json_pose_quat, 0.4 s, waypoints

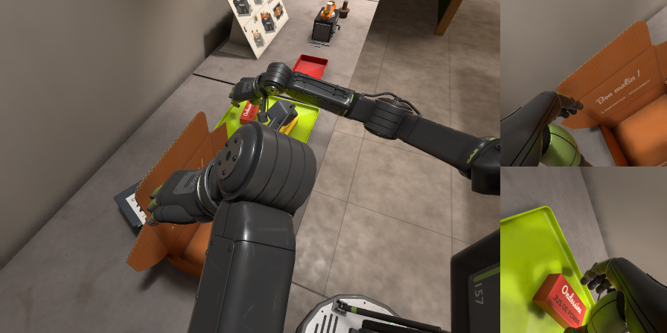R 668 -478 56, 6 -50 -86, 99 14 -1, 66, tips 15 6 125, 21 87 125, 4 87 125, -12 87 122, -28 89 109. L 516 26 273, 0 0 -100, -100 0 0, 96, tips 15 12 123, 21 -106 124, 4 -106 125, -13 -107 122, -28 -104 102. Base. Camera 367 166 645, 26 -55 -79, -91 -41 -2
{"right": {"position": [0.668, -0.478, 0.056], "rotation": [0.194, 0.634, 0.729, -0.173], "gripper": 0.066, "thumb": [0.015, 0.006, 0.125], "index": [0.021, 0.087, 0.125], "middle": [0.004, 0.087, 0.125], "ring": [-0.012, 0.087, 0.122], "little": [-0.028, 0.089, 0.109]}, "left": {"position": [0.516, 0.026, 0.273], "rotation": [0.000, -0.707, 0.707, 0.002], "gripper": 0.096, "thumb": [0.015, 0.012, 0.123], "index": [0.021, -0.106, 0.124], "middle": [0.004, -0.106, 0.125], "ring": [-0.013, -0.107, 0.122], "little": [-0.028, -0.104, 0.102]}, "base": [0.000, 0.000, 0.000]}

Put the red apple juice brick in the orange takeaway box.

{"right": {"position": [0.669, -0.484, 0.026], "rotation": [0.195, 0.633, 0.729, -0.172], "gripper": 0.049, "thumb": [0.015, 0.020, 0.125], "index": [0.021, 0.079, 0.125], "middle": [0.004, 0.083, 0.125], "ring": [-0.012, 0.088, 0.122], "little": [-0.028, 0.088, 0.109]}, "left": {"position": [0.516, 0.027, 0.273]}}
